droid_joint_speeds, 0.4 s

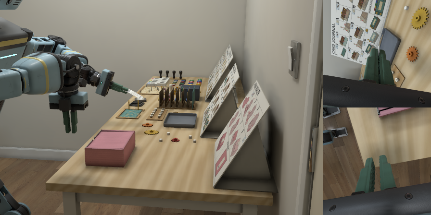R joints 109 43 -82 114 89 -90 -19, 453 -158 155, -1 10 -100, 100 0 -1, 10. L joints 92 86 -91 134 -7 -49 5, 510 378 175, 94 1 -34, -34 -1 -94, 0. Torso joints 415. Base. Camera 904 -1339 533, -13 96 -24, 99 13 0

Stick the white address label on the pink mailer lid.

[-0.08, -0.42, 0.02, -0.86, 0.04, 0.29, -0.49, 0.93, 0.07, -0.81, -0.05, 0.01, 0.09, -0.80, -0.09, 1.00, -0.001, 0.000, 0.000, 0.000]
